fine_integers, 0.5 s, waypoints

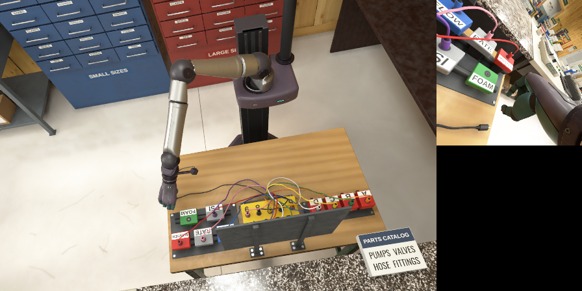R 506 -469 123, -2 -20 -98, 99 -17 1, 11, tips 15 28 125, 15 65 126, 7 43 74, -10 40 66, -21 39 59. Base. Camera 1012 -174 1408, -51 -4 -86, 12 99 -12
50578,-46941,12339,22930,19309,-2212,1144,1518,2786,12461,1513,6534,12586,650,4326,7407,-962,4026,6579,-2125,3886,5938,0,0,0

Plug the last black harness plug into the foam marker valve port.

44316,-45842,5862,15998,20405,-5281,1117,1524,2771,12463,1499,6558,12590,634,4307,7477,-963,4030,6581,-2105,3886,5950,-13,-14,0
